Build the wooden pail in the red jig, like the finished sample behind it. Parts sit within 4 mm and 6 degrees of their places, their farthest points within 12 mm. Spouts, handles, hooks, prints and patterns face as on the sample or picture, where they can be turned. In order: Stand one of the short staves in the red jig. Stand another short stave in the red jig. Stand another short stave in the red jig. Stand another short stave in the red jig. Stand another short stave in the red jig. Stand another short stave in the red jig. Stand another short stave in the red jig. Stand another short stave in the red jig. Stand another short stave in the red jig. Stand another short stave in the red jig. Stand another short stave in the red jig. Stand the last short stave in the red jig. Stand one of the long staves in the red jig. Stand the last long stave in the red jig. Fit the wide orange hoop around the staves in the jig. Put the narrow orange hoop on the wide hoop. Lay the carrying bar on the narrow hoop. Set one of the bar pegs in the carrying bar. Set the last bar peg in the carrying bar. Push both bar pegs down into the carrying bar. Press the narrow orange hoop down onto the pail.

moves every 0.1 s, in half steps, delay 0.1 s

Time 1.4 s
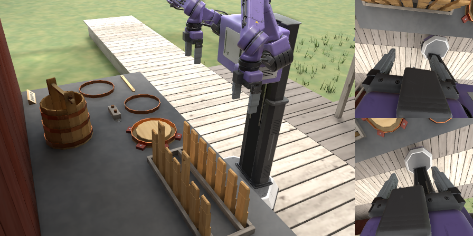C531 R519625580500600500464500593094e499573662 L559626479500600500464500593094e572546558

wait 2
R494500498498502502500
R485500491494506506500
R471500484487512511500
R460500477481516515500
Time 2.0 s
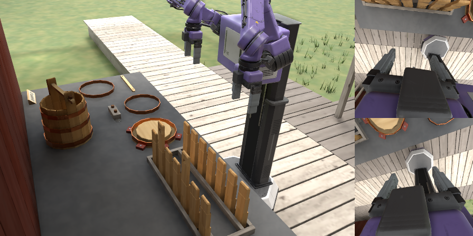C531 R516625579497600497467502594094e499573663 L559626479500600500464500593094e572546558

R448496472474520518500
R438492467468524522500e498500526
R429484460460526523500e498498530
R421476456454528524500e497500534
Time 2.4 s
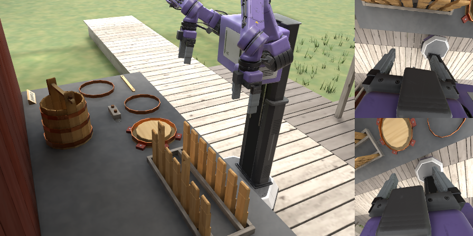C531 R504623572481595477481520596094e498574667 L559626479500600500464500593094e572546558

R415466453448530524500e495504536
R413456453440530523500e497506540
R416442451434528521500e497506544
R423428454428522518500e498508548
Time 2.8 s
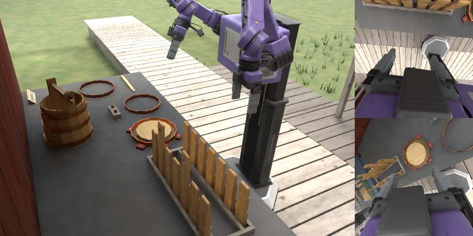C531 R490616564464581453492548588094e497574673 L559626479500600500464500593094e572546558

R433416459425516514500e498510550
R447406464421508512500e500512554
R466398471419500506500e502512556
R490396479422488502500e503512558
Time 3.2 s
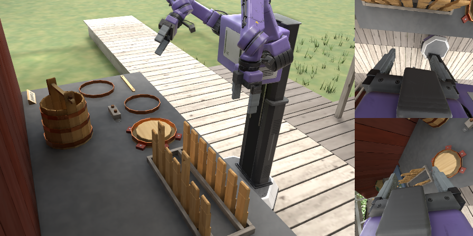C531 R480600557455548425493582557094e497576682 L559626479500600500464500593094e572546558

R515398489426476498500e505514561
R542404499432462495500e507516561
R567418513444450492500e511518561
R588436525457442491500e513518559
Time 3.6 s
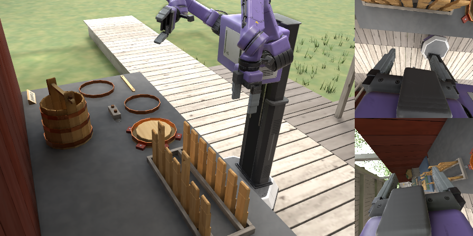C531 R485583557473512405489598516094e499578693 L559626479500600500464500593094e572546558

R605460538473436492500e515516557
R616484551487432493500e516518555
R619508564502430494500e518516554
R616536577518432497500e520516552
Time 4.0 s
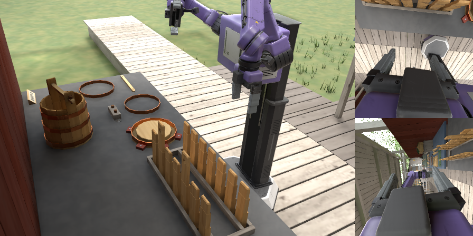C531 R505578565513501401492600500094e502581703 L559626479500600500464500593094e572546558

R607562589532436501500e520518548
R595582598544444503500e522516546
R576598606554452506500e523518544
R555610613561460511500e521518538
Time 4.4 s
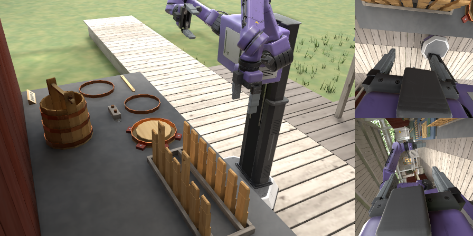C531 R522591582546523414488597520094e506584712 L559626479500600500464500593094e572546558

R531618619567470513500e521520538
R510620621571480518500e521518536
R490616624572490522500e521518534
R474608622570498528500e522518530
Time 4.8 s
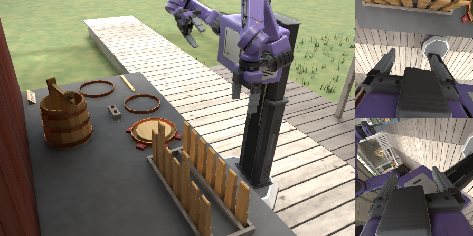C531 R526612603553559439474580555094e510589720 L559626479500600500464500593094e572546558

R458598619568504529500e520518528
R449584614564510533500e518516522
R441570608560514533500e516516521
R438558601553518534500e517514519
